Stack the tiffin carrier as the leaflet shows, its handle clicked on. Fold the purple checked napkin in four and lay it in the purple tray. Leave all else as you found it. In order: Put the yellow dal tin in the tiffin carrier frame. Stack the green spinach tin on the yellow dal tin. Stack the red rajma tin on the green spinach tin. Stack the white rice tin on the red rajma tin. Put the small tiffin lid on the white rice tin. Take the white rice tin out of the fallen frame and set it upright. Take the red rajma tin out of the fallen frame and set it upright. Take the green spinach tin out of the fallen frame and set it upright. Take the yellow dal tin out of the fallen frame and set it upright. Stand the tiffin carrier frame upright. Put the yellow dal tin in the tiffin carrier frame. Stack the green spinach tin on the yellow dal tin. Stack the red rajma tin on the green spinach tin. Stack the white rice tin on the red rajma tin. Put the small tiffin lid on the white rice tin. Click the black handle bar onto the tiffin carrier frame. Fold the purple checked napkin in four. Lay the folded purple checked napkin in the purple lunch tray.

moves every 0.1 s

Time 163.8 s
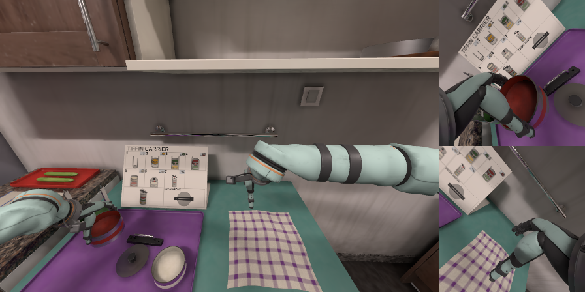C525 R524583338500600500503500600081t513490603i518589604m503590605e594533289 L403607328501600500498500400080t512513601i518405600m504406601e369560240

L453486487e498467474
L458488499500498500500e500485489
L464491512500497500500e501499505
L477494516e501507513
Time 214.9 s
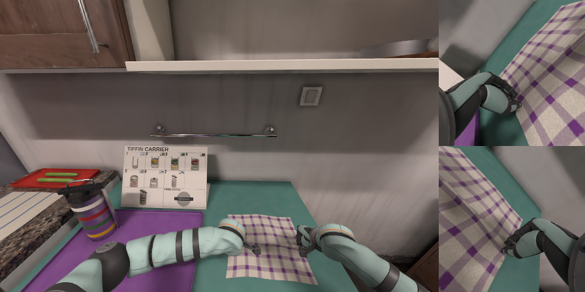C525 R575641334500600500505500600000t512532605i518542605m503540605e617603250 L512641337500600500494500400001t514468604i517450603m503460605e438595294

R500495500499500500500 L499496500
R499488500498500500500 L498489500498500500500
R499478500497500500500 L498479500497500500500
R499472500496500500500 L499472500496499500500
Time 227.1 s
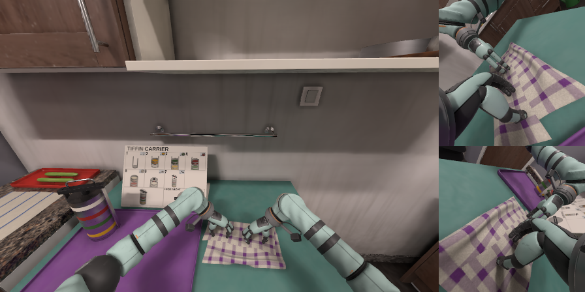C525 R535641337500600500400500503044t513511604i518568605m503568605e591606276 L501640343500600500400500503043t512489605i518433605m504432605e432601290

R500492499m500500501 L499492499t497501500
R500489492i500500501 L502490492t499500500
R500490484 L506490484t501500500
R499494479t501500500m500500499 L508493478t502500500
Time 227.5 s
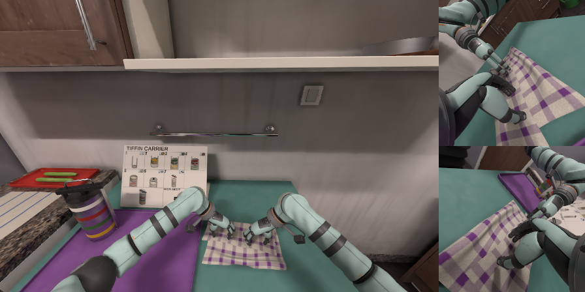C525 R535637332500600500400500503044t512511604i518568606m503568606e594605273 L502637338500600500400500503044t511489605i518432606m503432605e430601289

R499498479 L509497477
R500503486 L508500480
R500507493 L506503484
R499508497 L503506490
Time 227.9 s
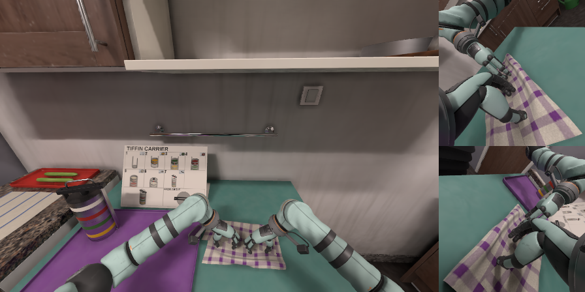C525 R535639327500600500400500503044t513511604i518568606m503568605e597608269 L506638331500600500400500503044t512489605i518432606m503432605e428604286

R500506499 L501508496
R500503502 L500506499
R500501505 L500503501
R501501507 L500502504
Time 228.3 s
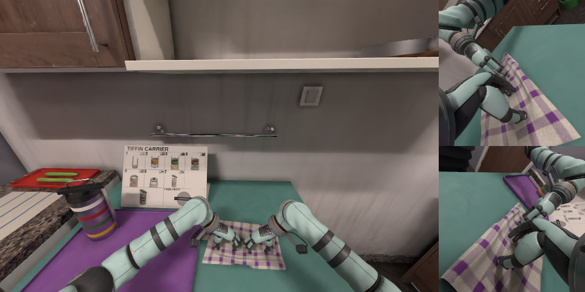C525 R535641329500600500400500503044t513511604i518568606m503568605e596608270 L506641331500600500400500503044t513489605i518433606m504432605e429605286

R501501508 L500501507
R501501508i500499499 L500501508
R500501507 L500501507
R500501504t499499500 L499501505
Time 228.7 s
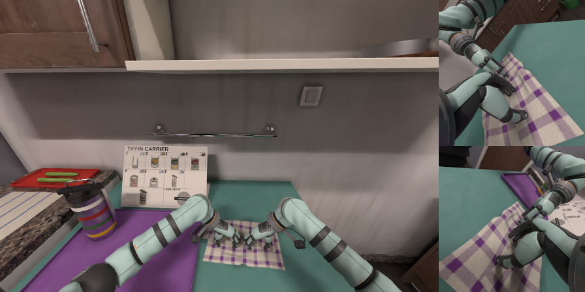C525 R535641332500600500400500503044t515511604i518567605m503568605e594607272 L506641334500600500400500503044t514489605i518433606m504433605e431604287

hold
Rt497500500i500500501m501500501
Lt498499500
Rt496500500 Li499500499
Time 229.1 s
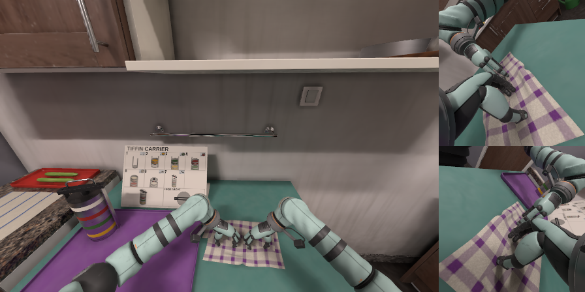C525 R535641332500600500400500503044t513511604i518567605m504568605e594607273 L506641334500600500400500503044t513489605i518433606m504432605e431604287

R500501501t499500500i499501500 L499501502
L499501503
R501501502t501500500 L500501504
R501500503m499500500 L500500504i501500501
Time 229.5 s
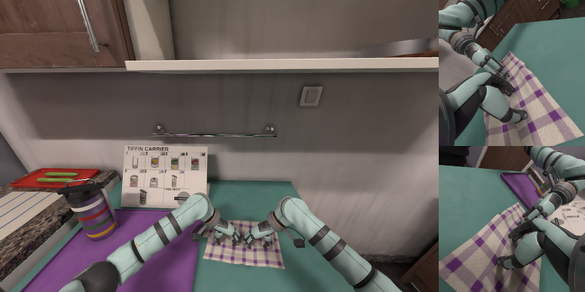C525 R535641333500600500400500503044t512511604i517568605m504568605e594607273 L507641336500600500400500503043t513489605i517433605m504433605e432603288

R501498503 L500495504t498500500
R500494503 L499489504
R500490506 L495489510t500501500
R500488509 L491492517t501500500
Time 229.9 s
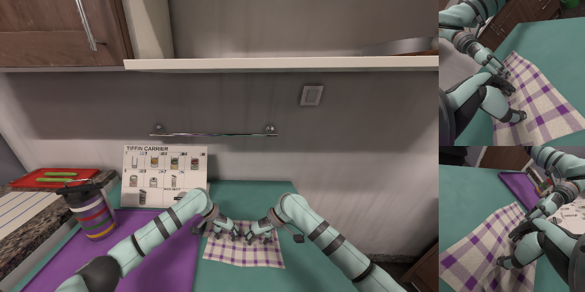C525 R535638335500600500400500503044t512511604i517568605m503567605e593605274 L505638339500600500400500503044t512489605i518433606m503432605e432601289

R499492514 L490495520
R499497517 L490497521
R499502512 L492502515
R499506505 L496506507
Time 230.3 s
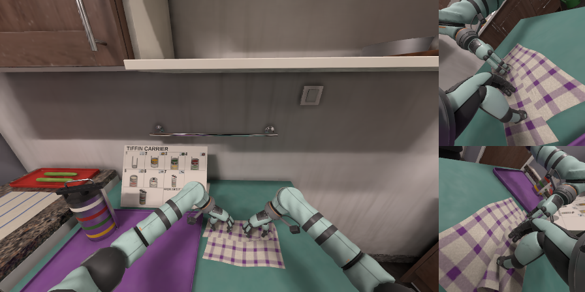C525 R535638341500600500400500503044t512511604i517568605m503567605e590602278 L502638347500600499400500503044t512489605i518433606m503432605e435597292

R500507501 L498507502
R500506499 L499507499
R500503497 L500504497
R500501496 L500501495
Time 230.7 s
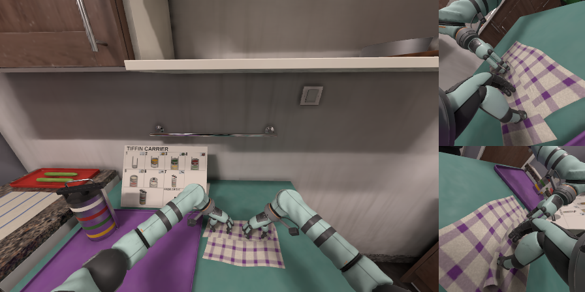C525 R535641341500600500400500503044t512511604i517568605m503567605e589603278 L501641347500600500400500503044t512489604i518433606m503432605e436598292

R501501493i501500500 L500501492
R502501490 L501501488t501500500
R503501488t502500500 L502501486
R503501487t502499500 L502501485t502500500
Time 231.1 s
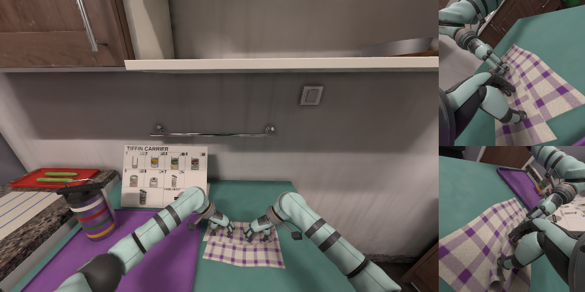C525 R536640338500600500400500503044t512512604i518568605m503568605e592605276 L502641343500600500400500503044t512489604i518433606m503432605e433600290

R503501487e503507492 L503501485
R503501488 L503501486i500499499
R503501489 L502501487
R503501490m501500500 L501501489
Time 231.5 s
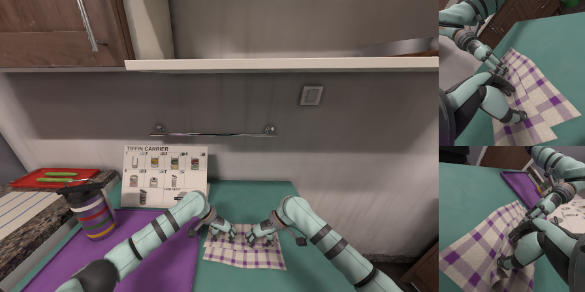C525 R537640333500600501400500503044t512511604i518568605m503568605e594607272 L503641338500600500400500503044t512489604i518432605m503433605e431602288

R502501493i500499500 L501501493
Rt502500500 Lm501499500
Rt502500501 Lt502499500i500500501
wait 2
Rt503499500i501498500 Lm500499501
hold
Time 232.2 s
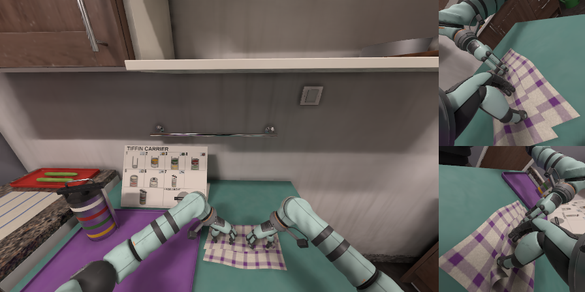C525 R537640332500600500400500503044t512511605i518568605m504568605e595607272 L504641337500600500400500503044t513489604i518432605m504432605e430603288

R500498498m499500500
R500493498
R502486499
R506481499t499500500i499501500
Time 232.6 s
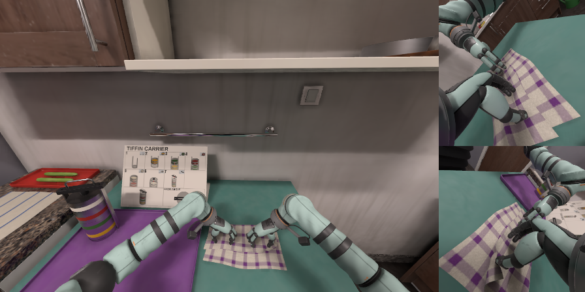C525 R538637332500600500400500503044t515510605i518566605m503568605e596606272 L504641337500600500400500503044t513489604i518433605m504433605e430603287

R508481499t498501500
R506484499 Lm499498501
R504490499
Lt500499501
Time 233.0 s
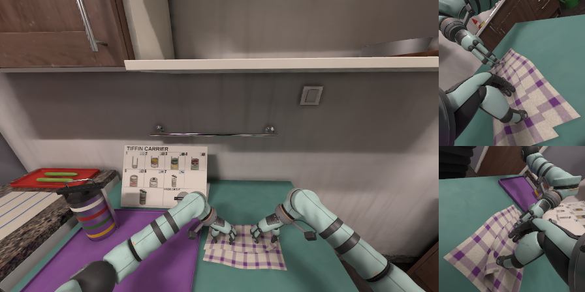C525 R541631332500600500400500503044t513511605i518567605m503568605e599602273 L504641337501600500400501503043t514489604i518433605m503433605e430603288

Lm500498500
hold
Lt500499500m500498500
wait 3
Lt499500499
hold
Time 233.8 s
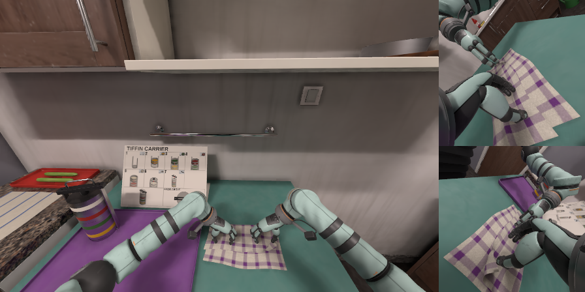C525 R541631332500600500400500503044t513511605i518567605m503568605e599602273 L504641337500600500400500503044t513489605i518432606m503432605e430603288

R499499503t500497500i500503500m500503500
R499501508 Lm500500501
R498504515t500495500i500505500m500505500
R497506522t500492500i500507500m500507500 Li500500499
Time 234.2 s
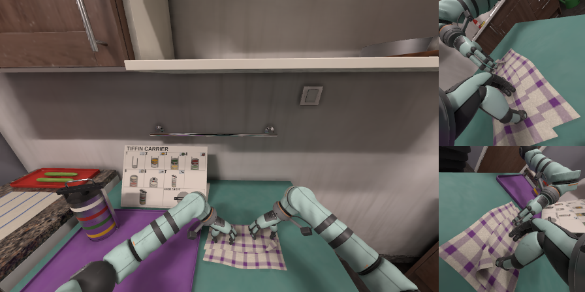C525 R540633338500600500400500503051t513508605i518571605m503572605e596602275 L504641337501600500400501503043t513489604i518433605m503432605e430603288

R498510521 Lm500499500
R499514513t500496500
R500513504
R501508495 Lt500500501i500500501
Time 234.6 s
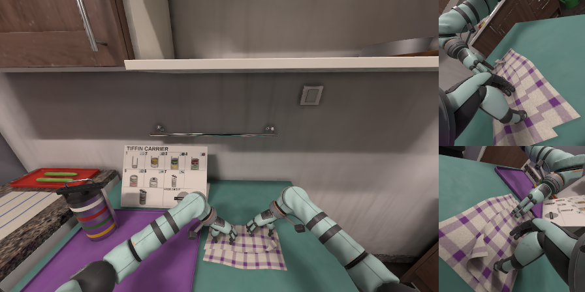C525 R540639342500600500400500503061t513502605i518576605m503576605e591602278 L504641337501600500400501503044t513489604i518432605m503432605e430603287

R502504488
R503501485
R503499486
R503499486
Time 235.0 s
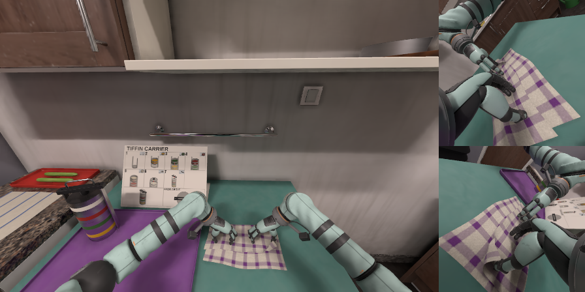C525 R541640336500600500400500503061t513502605i518576605m503576605e595604274 L504641337500600500400500503043t513489605i518433605m503432605e430603288

R502499486 Lt500501500
R501498486 Lm500500501
R500499487
R500499489e502505493
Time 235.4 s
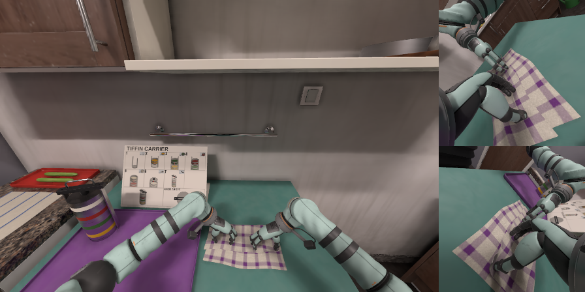C525 R542640331500600500400500503061t513502605i518576605m503576605e598606270 L504640337500600500400500503043t513489605i518433606m503433605e430603288

R500499492
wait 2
Lt500501499i500499499m500499500
hold
Li500499500
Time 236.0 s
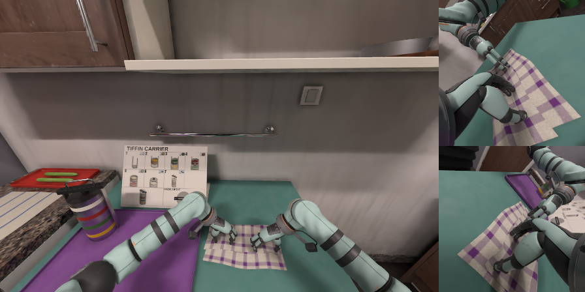C525 R542640329500600500400500503061t513502605i518576605m503576605e599607268 L504641337500600500400500503044t513489604i518432605m503432605e430603288

R500501500
R500501499 L498501497
R500500496 L498501495
R500500494 L499501493500500501500t500500501i500501500
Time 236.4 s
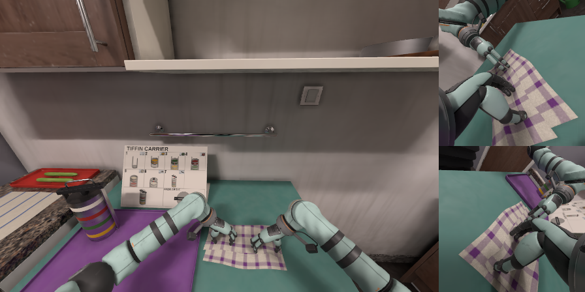C525 R542641329500600500400500503061t513502605i518576605m503577605e599607268 L503641336501600500400501503045t513490604i518432605m503432605e430603287

R499500491 L499501491
R499500490m501500501 L499501490
R500500490 L499501490
R500500491 L498501491m501500501
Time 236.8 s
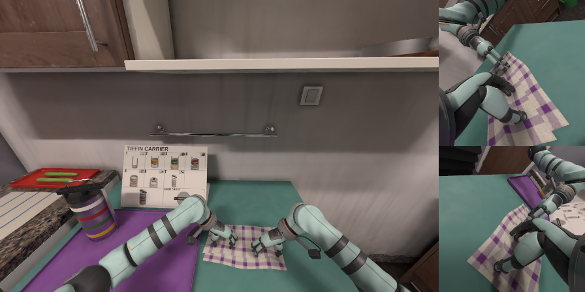C525 R542641325500600500400500503062t512502605i518576605m503577605e601608265 L503641332500600501400500503044t511490605i517433605m503432605e428604286

R500500492 L498501492t502499500
R500500494 L499501494
Rt500500499m501500500
hold
Rm501500500 Li501500500
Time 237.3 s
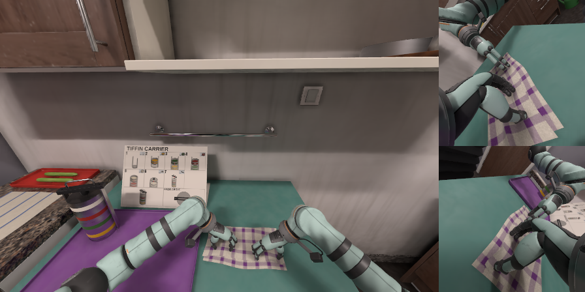C525 R542641323500600500400500503062t513502604i518576605m503577605e602608264 L503641331500600500400500503044t512489605i518433605m503433605e427605285

Rt500500501
R500497499 L499498498t502499500
R500491499 L499493498
R495486497 L502487503t501500500i499500500
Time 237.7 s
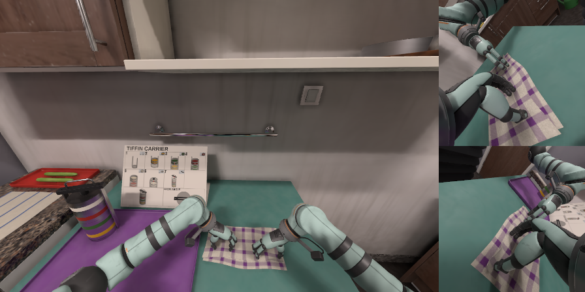C525 R542638323500600500400500503062t512502605i518576605m504577605e602608264 L503639331500600500400500503043t514489605i518433605m504432606e426604285

R488482492 L507483513t499500500m500500499
R479482489t500502500i500498500m499497500 L513483522
R470485489500501500500i500497500m499499500 L519484530
R465488492t500499499i500498500m499498500e483503511 L525486530
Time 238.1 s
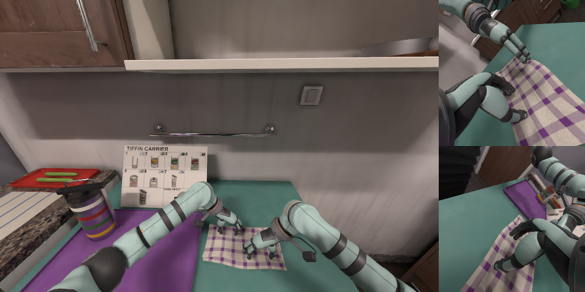C525 R531632319501600500400501504058t513504605i517574605m503575605e601606267 L510632342500600499400500503043t513489605i517433605m504432605e435597292

R465492495500502500500t500502500i500495500m500495500e479505512 L529489522501502500500
R470494498t500503500i500495500 L527493513501503500500
R478496498500502501500t500504500i500495500m500495500 L520496506501502500500
R487496498t500503500i500497500m500496500 L512497502501501500500
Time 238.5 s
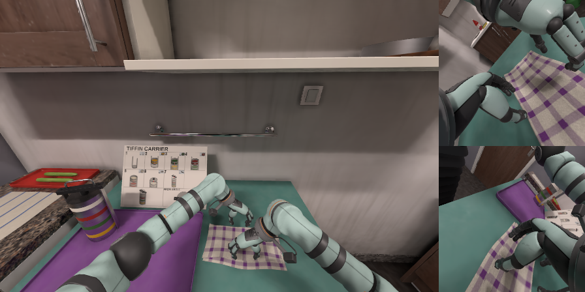C525 R520630318500600500400500507051t513506605i517569605m503570605e594607272 L520630348499600499400499506043t513489605i517433605m504432605e450589296

Rt500503500
Rt500504500
hold
Rt500503500i500497500m500498500
Rt500501500i500499500m500499500
R499500499t500501500
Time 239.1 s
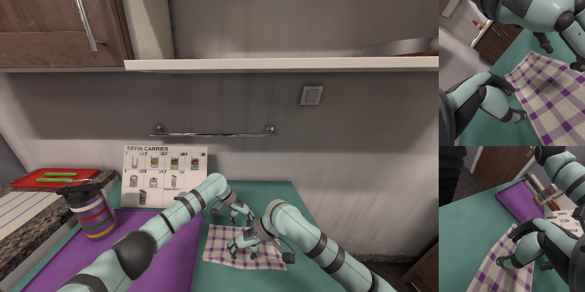C525 R519630318500600500400500507044t513511605i517566605m503567605e593607272 L521630348499600500400499507043t513489605i517433605m504432605e451589296

R499503499500501500500i500501500m500501500 L500502499500501500500
R499508500 L500507499500502500500
R498515500500502500500 L501514498500503500500
R498519500500503500500 L501518498500503499500
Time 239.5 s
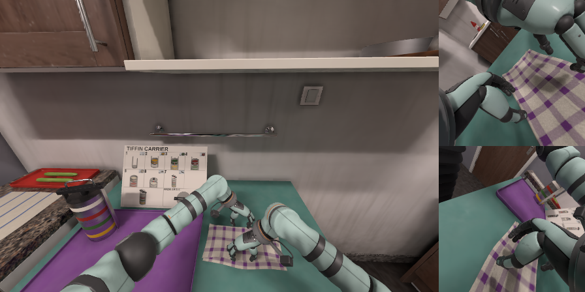C525 R519634318500600500400500509044t513511605i517567605m503568605e592609270 L521634348499600500400499509043t513489605i517433605m504432605e454589296

R499516500 L501515498
R499510499500501499500 L499510499
R499507498 L499506499
R499505499 L499504498
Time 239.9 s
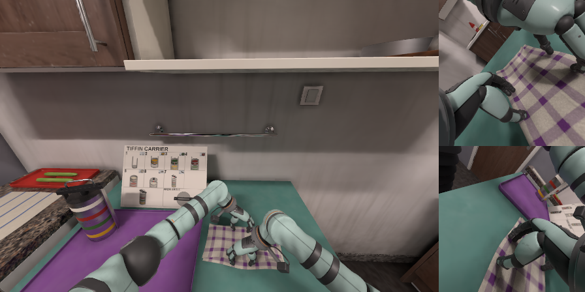C525 R519640318501600499401501511044t513511605i517567605m503568605e591612268 L522640348500600500401500511043t513489605i517433605m504432605e456591295

R499502499 L499502498
hold
R500500499500500500500
Lm499500500
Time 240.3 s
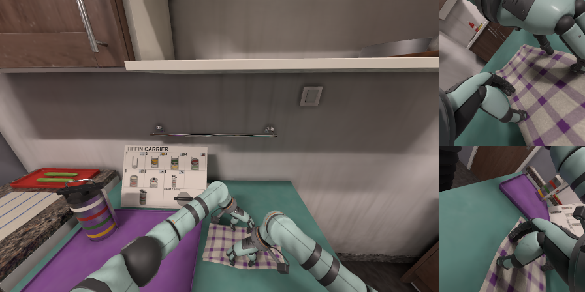C525 R519641319500600500401500511044t513511605i517567605m503568605e591612268 L522641348500600500401500511043t513489605i517433605m503432605e456591295

Ri501501500
hold
L499501499t500501500i501500500m500500501
Rt500500499
L499502499
hold
L498502499i500499500
hold
Lt500499500
Rt500503501i500497500m500497500 Lt500497500i500503500m500503500
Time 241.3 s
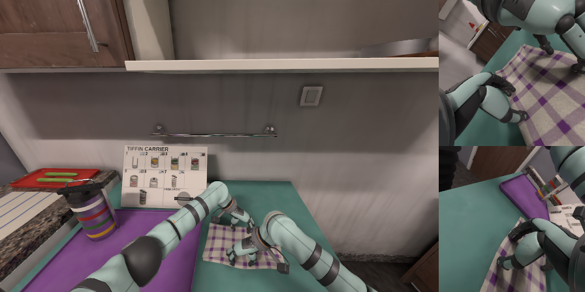C525 R519641319500600500401500511044t513511604i518568605m503568605e591613268 L522641348500600500401500511044t513490604i518432605m503433605e457591295

R499501499t500505501i500495500m500495500 Lt500495500i500505500m500505500
L498501499
Rt500505500i500495500m500495500 Lt500495500i500505500m500505500
R500500500i500495500m500495500 Lt500495500i500505500m500505500
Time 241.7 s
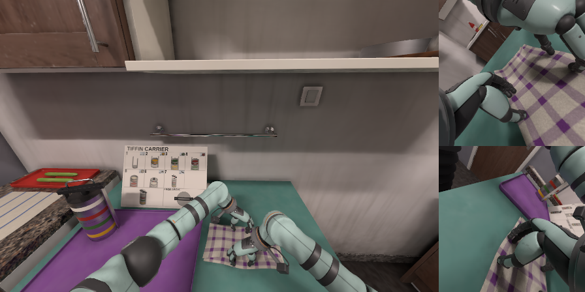C525 R519641319500600500401500511037t512513605i518564605m503563605e591612268 L522641348500600500401500511037t512488605i518438605m503438605e457591295

Ri500495500m500495500 Li500505500m500505500
Rt500505500i500495500m500495500 Lt500495500i500505500m500505500
Rt500505500i500495500m500495500 Lt500494500i500505500m500505500
Rt500505500i500494500m500495500 Li500505500m500505500
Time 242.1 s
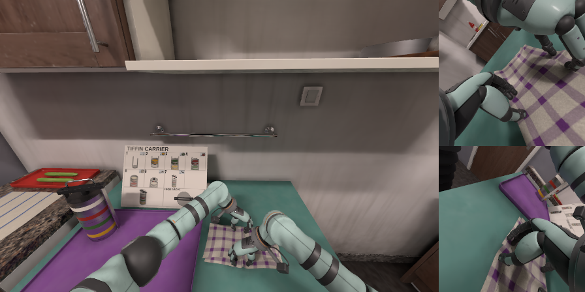C525 R519641319500600500401500511028t513518605i518560606m503557605e591612268 L522641348500600500401500511030t512486605i518443605m503443605e457591295

Rt500505500i500494500m500495500 Lt500494500i500505500m500505500
R500501499t500505500i500493500m500495500 Lt500493500i499505500m500505500
Rt500505500i499493500m500495500 Li499506500m500505500
R501501499t500505500i499497499m500495500 Lt500492500i500506500m500505500
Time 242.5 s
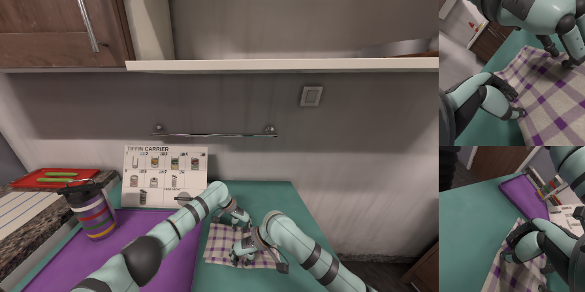C525 R518641319500600500401500511018t513523605i518556606m503551605e591612269 L522641348500600500401500511022t512483605i517448606m503448605e457591295

Rt500506500m500495500 L499502499500500500500t501491500i500506500m500505500
Rt500506500i500499499m500495500 L500501499t501491500i500506500m500506500
Rt500506500m500495500 Lt501496499i500507500m500506500
Rt500507499m500495500 Li500507499m500506500
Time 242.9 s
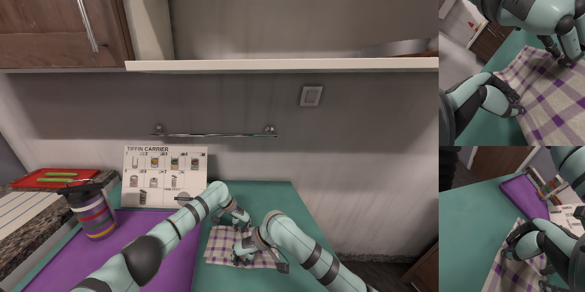C525 R519641319500600500401500511010t513527605i518555605m503545605e591612269 L522641348500600500401500511011t513479605i518455606m503454606e457591295

Rt500504499m500495500 Lt500499499i500507498m500506499
R499500499t500502499m500494500 Lm500506499
R498500499t500504499i500499500m500499500 Lt500496500i499500500m500502500
Rt500508498i500496499m500499499 Lt500492499i500501500m500501499
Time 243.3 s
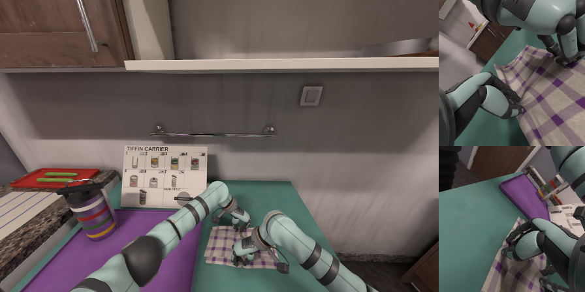C525 R519641319500600500401500511006t513529605i518554605m503540605e591612268 L522641348500600500401500511006t513478605i517460605m503459605e457591295

R499501499t501512496i500494498m500499498 L498501499t501488497i499504498m500502498
Rt501513496i500494498m501498498 Lt501486496i499507497m501504498
Lt501488497
Rt501509497
L498501499m500503499
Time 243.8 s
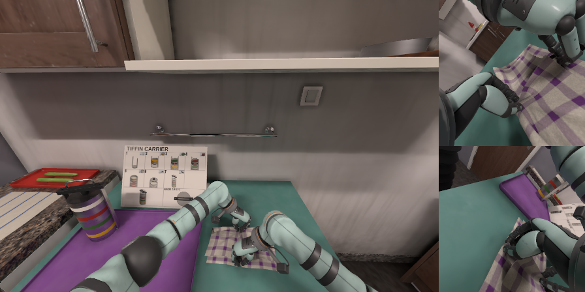C525 R519641319500600500401500511000t513535604i518549604m504542605e591612268 L522641348500600500401500511000t513473604i516460604m504460605e457591295

Li500507497
R499501499
L498502499
hold
hold
L498501499
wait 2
R499495499 L498495499
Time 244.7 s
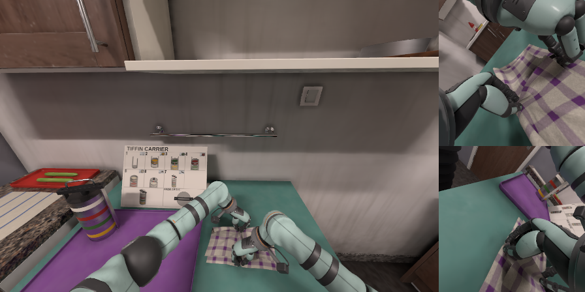C525 R519641319500600500401500511000t514535604i518549604m504542605e591612268 L522641348500600500401500511000t513473604i517461604m504460605e457591295

R499488499 L498488499
R499478499 L499478499
R500472498 L499472498
R499475497 L498475497
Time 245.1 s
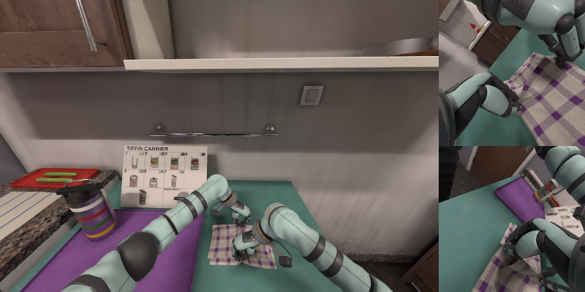C525 R519631318500600500401500511000t514536603i518549604m504543605e593608271 L522632348500600500401500511000t513473604i517460605m504460605e454589296

R499482498 L499482498
R500491500 L499491499t501490497
hold
R499499499
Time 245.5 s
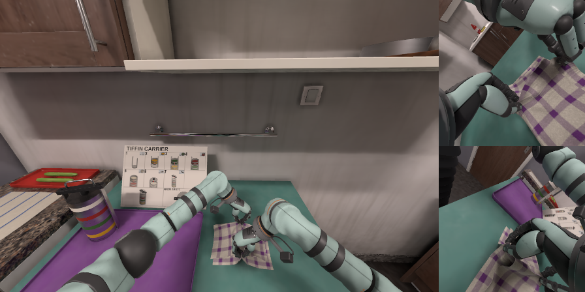C525 R519628318500600500401500511000t514536603i518549604m504543605e594606273 L522629348500600500401500511000t513473604i517460605m504460605e453588296

hold
R499498498 L498497498
R496494497 L495493497
R492488496 L491488495500499500500
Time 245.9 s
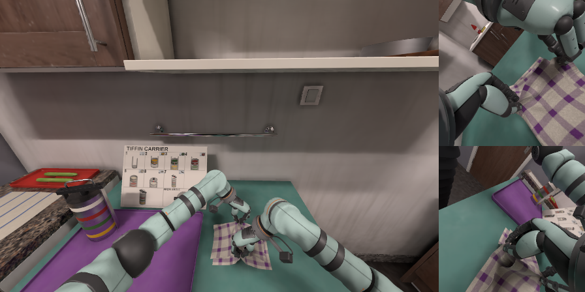C525 R517627318500600500401500511000t514536603i518549604m504543605e594605273 L520627347500600500401500511000t513473604i517460605m504460605e452588297

R485479492500498500500 L484479492500498500500
R479471489500497500500e489489516 L477472490500497500500
R475467488500496500500 L473468488500497500500
R474467487500496500500 L471468487500497500500
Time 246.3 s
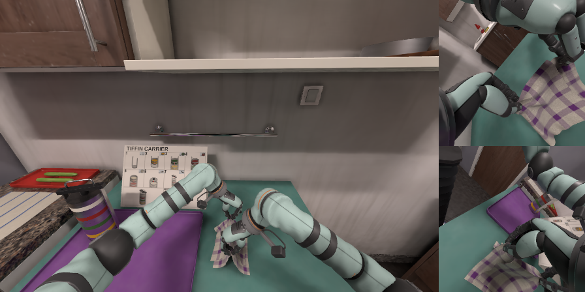C525 R508615313500600500400501506000t514536603i518549604m504543605e590600280 L511615343500600501400500506000t513473604i517460605m504460605e439588297

R471473485500497500500 L469472486499497500500
R467480484500498501500 L466479485499497500500
R465492484e473499510 L464490484
R463502483500499500500e470506506 L462500483
